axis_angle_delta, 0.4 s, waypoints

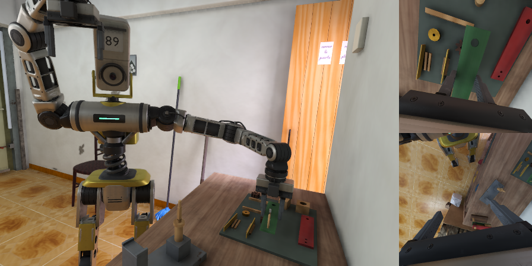R 341 -25 1410, 0 0 -100, 0 100 0, 110. L 382 570 943, 0 0 -100, 56 83 0, 42. Base. Camera 989 213 1311, -97 16 -17, 16 99 5

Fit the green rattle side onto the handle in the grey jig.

right position: 0.0 0.0 0.0
left position: 4.5 -13.1 6.0; rotation: -0.03 -0.03 -1.00 5.2; gripper: 3.2
base: 0.0 0.0 0.0
